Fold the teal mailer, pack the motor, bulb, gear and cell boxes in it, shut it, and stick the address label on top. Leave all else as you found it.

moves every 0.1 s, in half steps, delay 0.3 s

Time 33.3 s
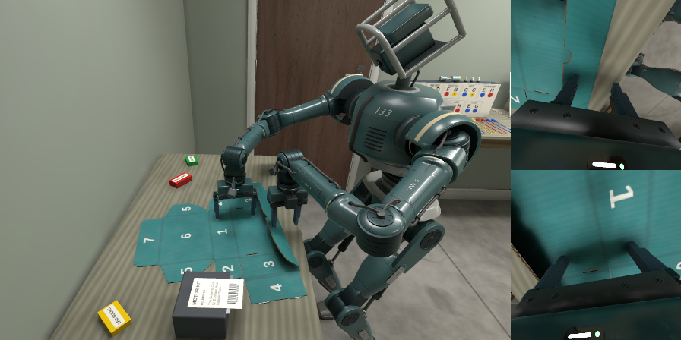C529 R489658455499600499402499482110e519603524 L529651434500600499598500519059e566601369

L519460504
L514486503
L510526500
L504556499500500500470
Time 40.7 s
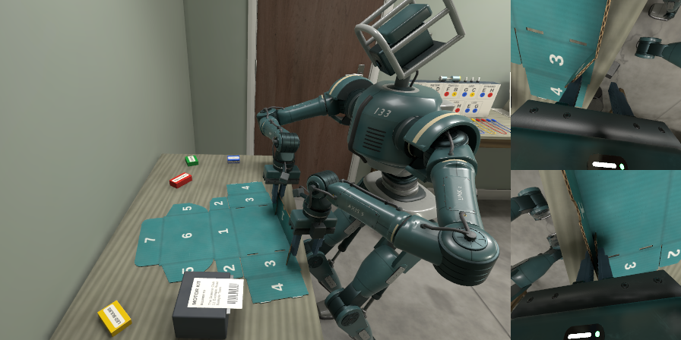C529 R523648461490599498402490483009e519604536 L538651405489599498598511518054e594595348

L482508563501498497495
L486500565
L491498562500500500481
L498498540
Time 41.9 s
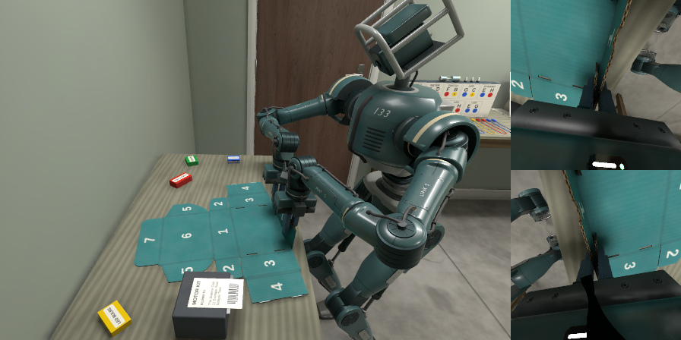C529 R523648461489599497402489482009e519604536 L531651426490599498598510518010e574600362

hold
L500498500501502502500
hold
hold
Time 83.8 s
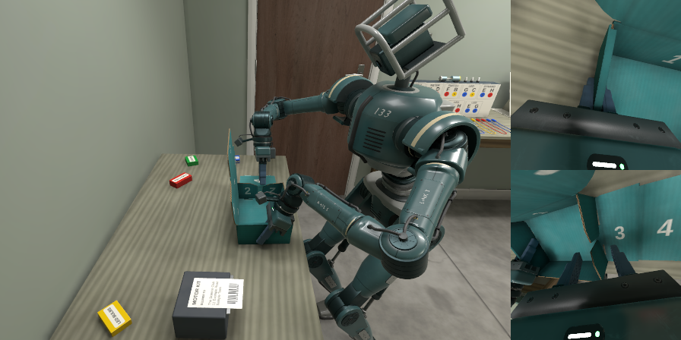C529 R512641481501595468497532595053e530603570 L509657423452587497498502600010e577607362

R500522468519500499500
R498536487532500500500
R498544497537500501500
R498546501536500502495
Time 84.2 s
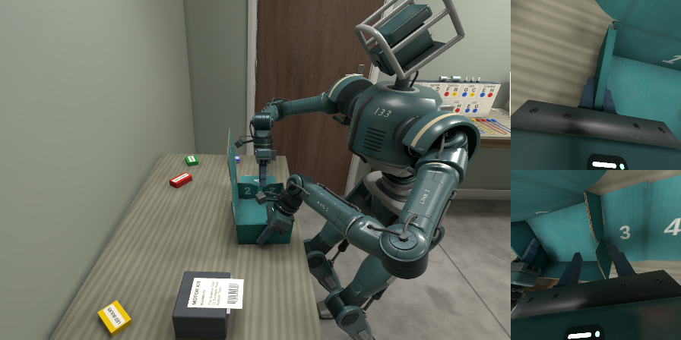C529 R512642477501596470497530595050e528604565 L509657423452587497498502600010e577607362

R498548504526500502500
R498546504513500501485e499508484
R498530508e503504505
R498510511500500500479
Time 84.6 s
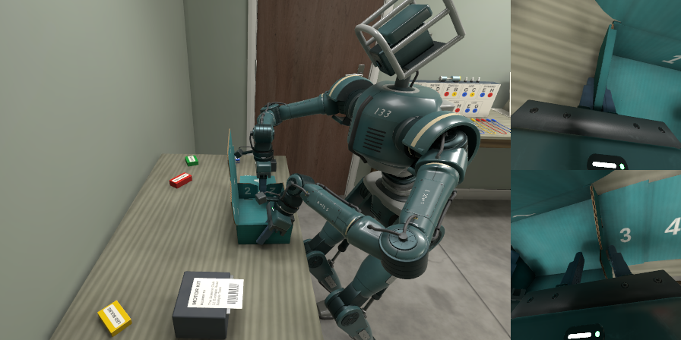C529 R512650475500600494497506600045e523605552 L509657423452587497498502600010e577607362

R499498513
R498496511499500498479
R496496512
R496498512
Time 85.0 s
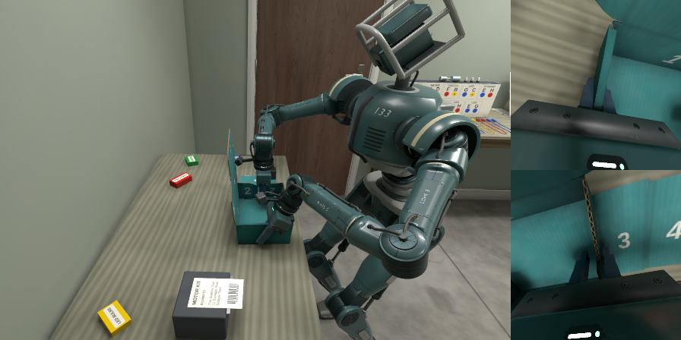C529 R512656477499600500497500600021e523606551 L509657423452587498498502600010e577607362

R499498506500500500500
R498498501
hold
hold
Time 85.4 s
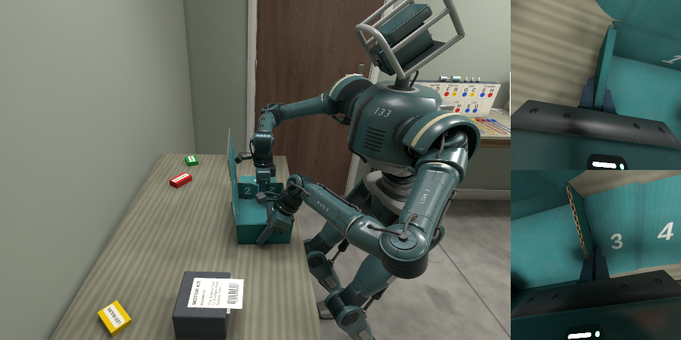C529 R512655480500600500497500600002e523605554 L509657423452587498498502600010e577607362

hold
hold
R496498498
hold
hold
hold
R496498498498500501520
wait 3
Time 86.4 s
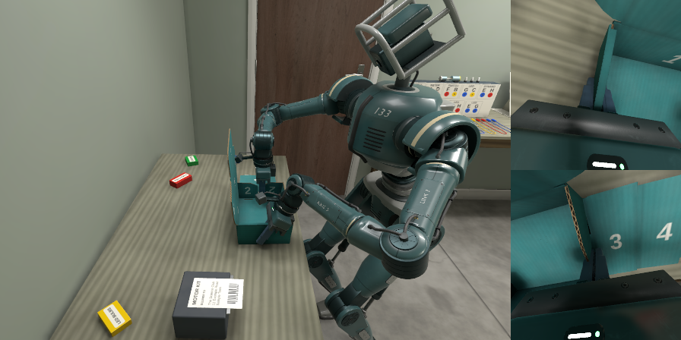C529 R512655480500600500497500600002e523605554 L509657423452587498498501600010e577607361

hold
hold
R498478501
R499434498
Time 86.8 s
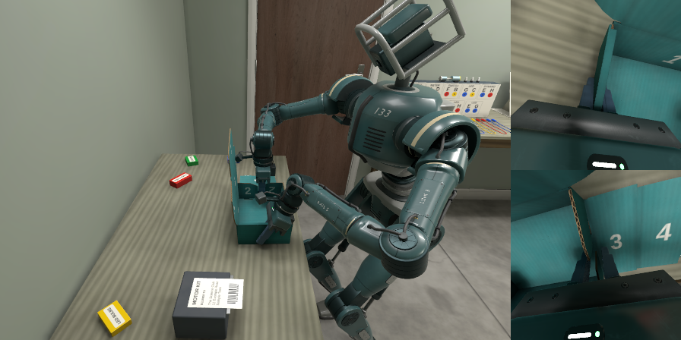C529 R511655480499600499497501600022e523605554 L509657423452587498498502600010e577607362

R498408511502500499496
R498416536
R496448568501502497491
R496484593
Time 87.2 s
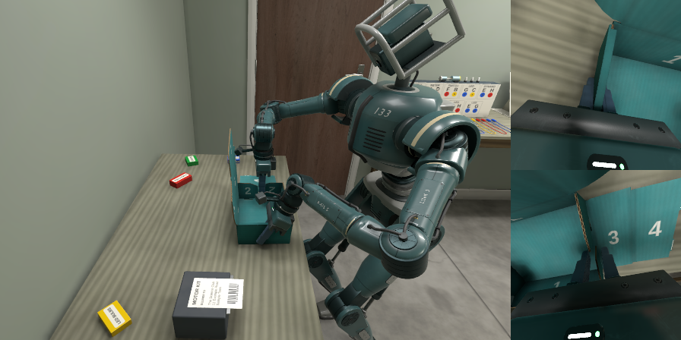C529 R512646480499600499497501600022e523602554 L509657423452587498498502600009e577607362

R496508607500500500496e552482600
R496518612
R494528608500500500495
R493544604
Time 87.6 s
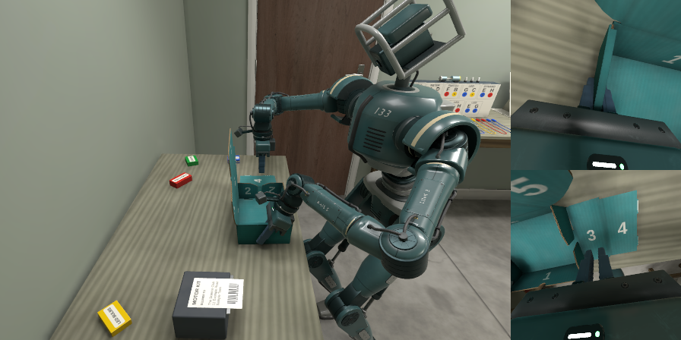C529 R511637496500600499498501600006e526597565 L509657423452587498498502600009e577607362

R494564584
R498586554
R499584527
R500562507
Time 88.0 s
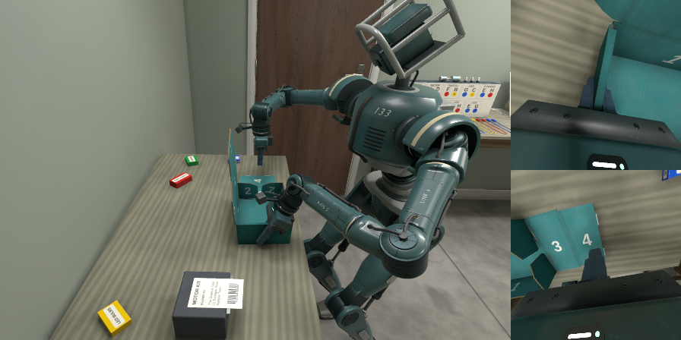C529 R511644518499600499498501600000e540593585 L509657423452587498498502600009e577607362

R498532489
R499512477
R499492474
R499472477497500499500
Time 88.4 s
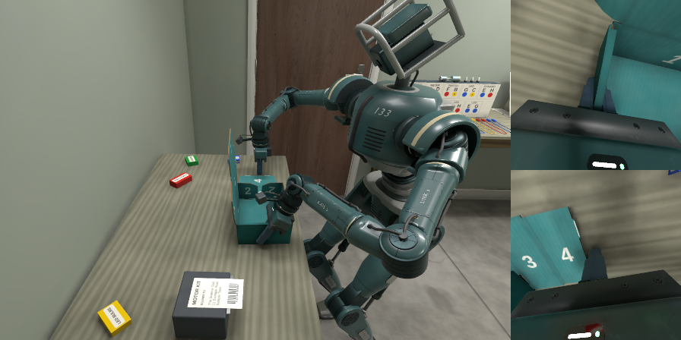C529 R511657524500600499497501600000e546596590 L509657423452587498498502600009e577607362

R498460472494500499500
R499458467493500500500
R498460462493498500500
R498464458493498500500
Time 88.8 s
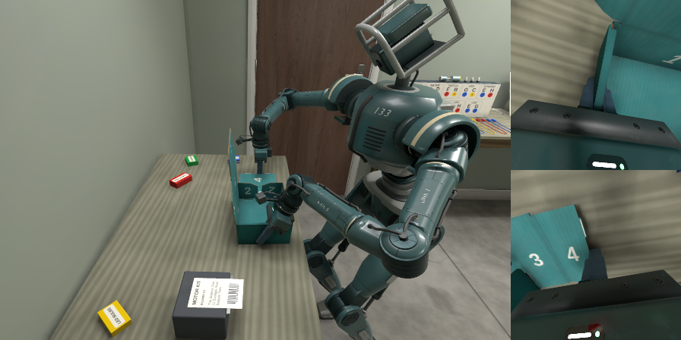C529 R511655520500600499498501600000e544597587 L509657423452587498498502600009e577607362

R498470455493500500500
R499476452e473496475
R499482452
R499484452
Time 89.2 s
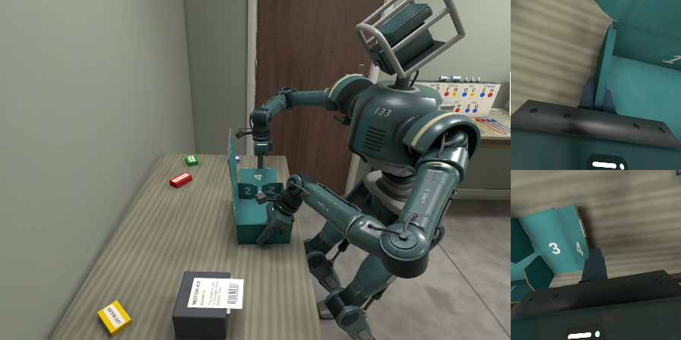C529 R511646514500600496497504600000e541596585 L509657423452587498498502600009e577607362

R497490461
hold
hold
hold
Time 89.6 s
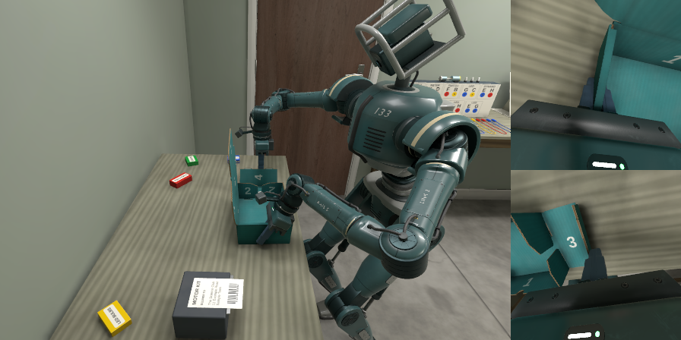C529 R511642505500600494497506600000e535596579 L509657423452587498498502600009e577607362

R497506499486500497500
R498510501472500498500
R498520501466500499500
R499528498468500500500
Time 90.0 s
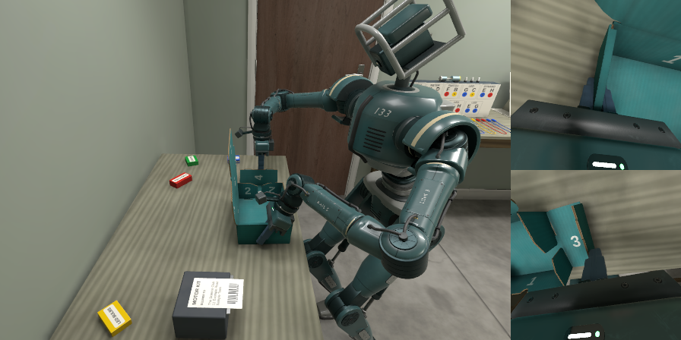C529 R511642503500600494497506600000e534596577 L509657423452587498498502600009e577607362

R499542496474500498500
R499552498483500500500
R498558501490500500500
R500556500
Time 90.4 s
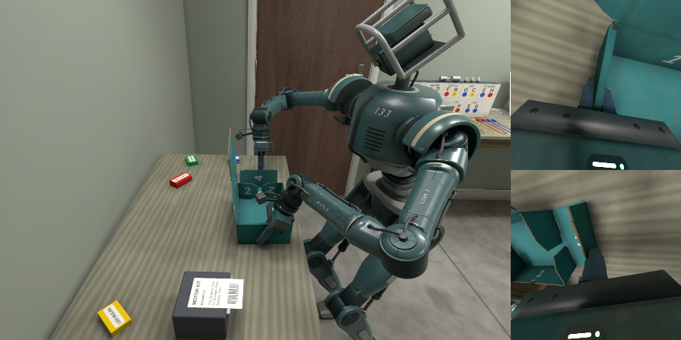C529 R511646504501596471497529596000e542596586 L509657423452587498498502600009e577607362

R500538490
R498514479
R497492478
R497478475500500500510
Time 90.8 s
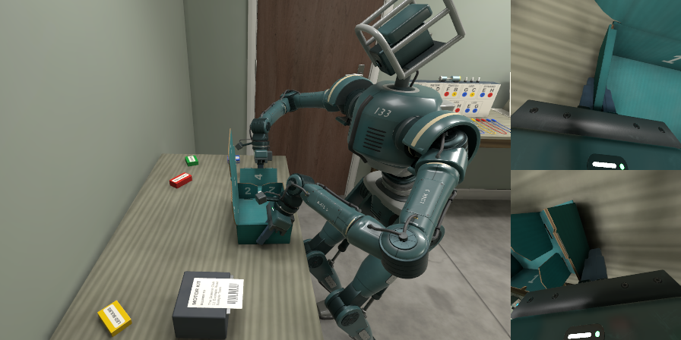C529 R511657504501594465497535594000e546599589 L509657423452587498498502600009e577607362

R498468472498500501509
R500464468496500501524
R502466464
R501472463492498498529
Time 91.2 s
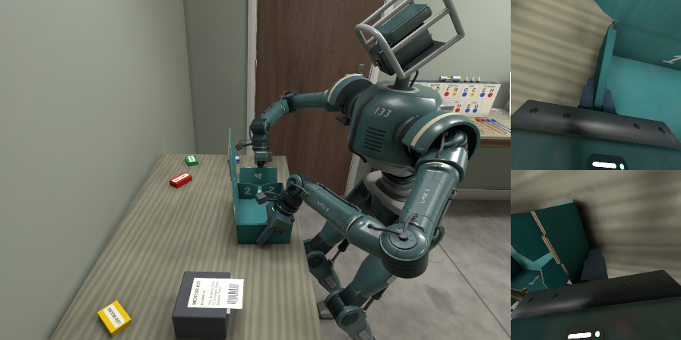C529 R511655503501594467497533594003e544600587 L509657423452588497498502600010e577607361

R501480463492498498500
R500490461489500498526
R501502458487500499500
R500512461486500497500
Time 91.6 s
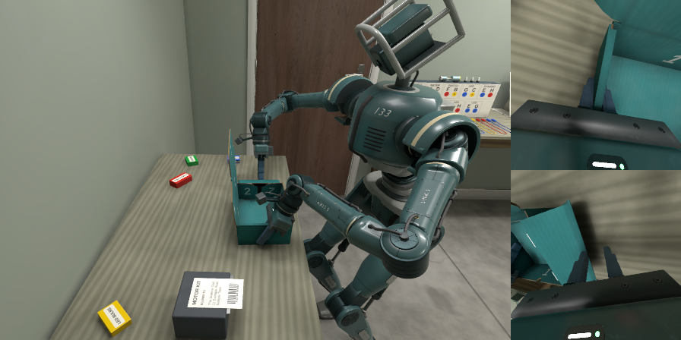C529 R511647498501593464497536593034e542599586 L509657423452588497497502600010e577607361

R499518474492500498500
hold
hold
R498520501
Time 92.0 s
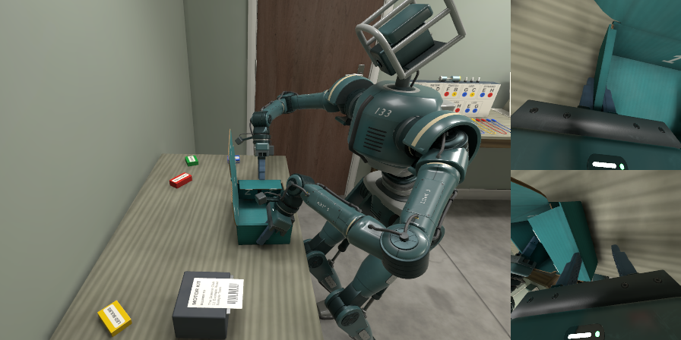C529 R511644491501589454496546589056e542600584 L509657423452588497498502600010e577607361

R498518501508500497508
R496510498506500498500
R494500492503498498513
R494496485502498499500
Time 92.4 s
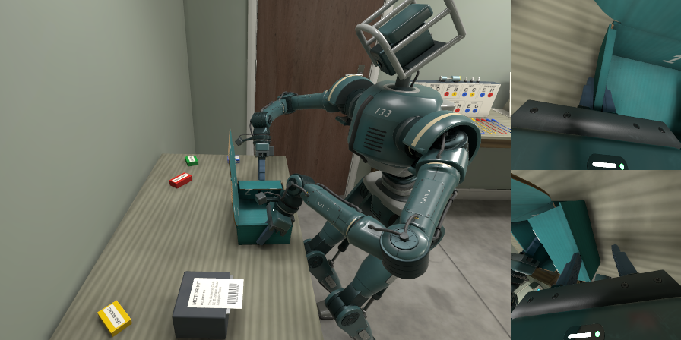C529 R512644490501587451496549587056e542601585 L509657423452588497498502600010e577607361

R496496476500500500491
R499498470e480502477
R500496464504500499481
R500494461513500501500
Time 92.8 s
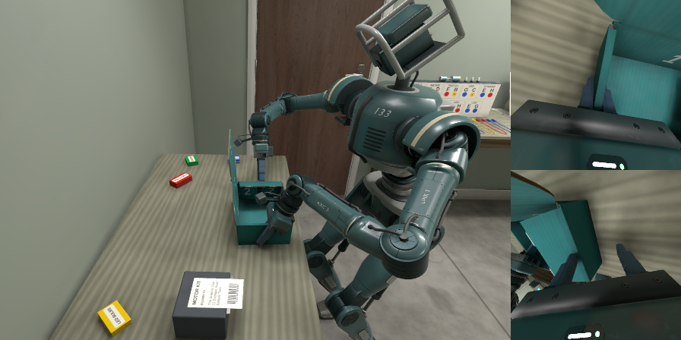C529 R511644488502587451496549587072e541601583 L509657423452588497498502600010e577607361

R500494461522500500500
R498496462527500501500
R498502465530500501497
R500518476533500502500
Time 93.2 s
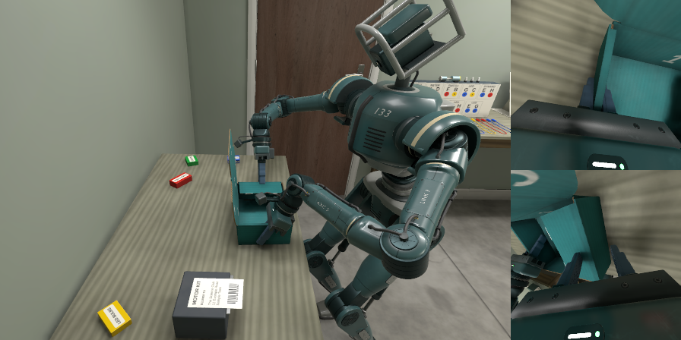C529 R512642481501590456496544590053e535602577 L509657423452588497498502600010e577607361

R500534490536500500500
R499546498537500501500
R498550501536498502495
R498554504526498502500
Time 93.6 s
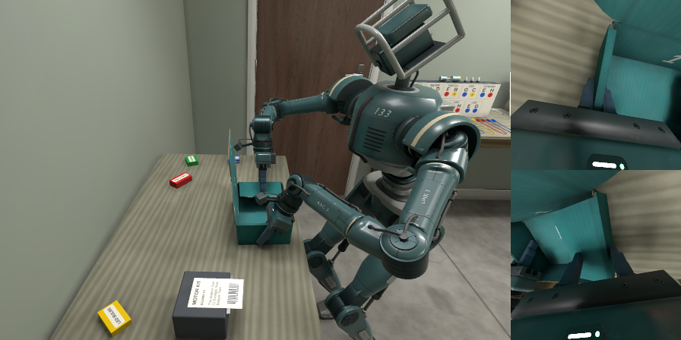C529 R512644475500597478496522597050e525602562 L509657423452588497498502600010e577607361

R498556501512500499484
R499538506
R501520504498500497477
R501510504
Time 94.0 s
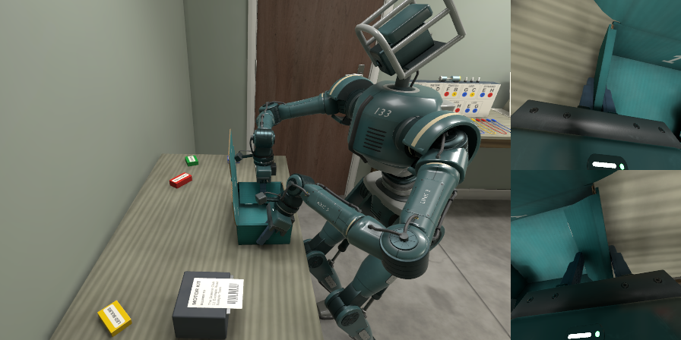C529 R511652476499600500496500600042e521603550 L509657423452588497498502600010e577607361

R500506507499500498490
R500504510502500499490
R499504513502500499490
R500504510503500498490
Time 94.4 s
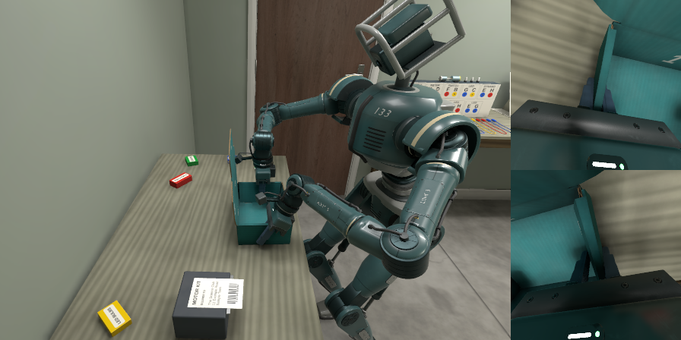C529 R511655478499600499496501600024e522604552 L509657423452588497498502600010e577607361

R500504507503500498491
R499506506504500499492
R499506503503500498493
R500506500502500499495
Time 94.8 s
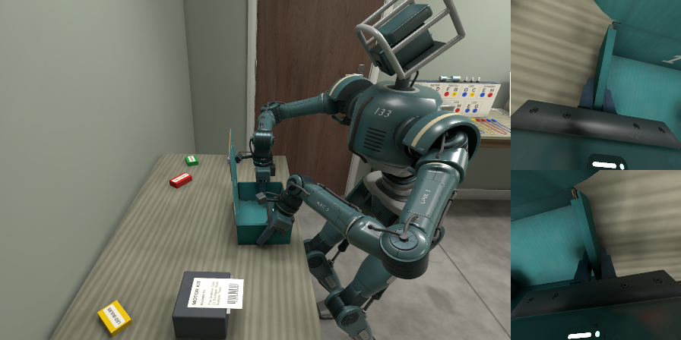C529 R511654479499600498496502600015e523604554 L509657423452588497498502600010e577607361

R500506500499500498495
hold
R499506498500500500508
R497508499499500513500
R494508499499500527500e500494507
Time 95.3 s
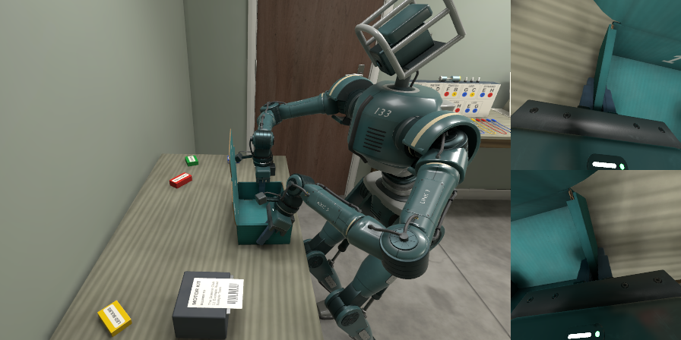C529 R511654480499600500496500600009e523603554 L509657423452588497498502600010e577607361

R492508498499500534500
R492508498499498537500
R494510499499498537508
R496512498500498536500
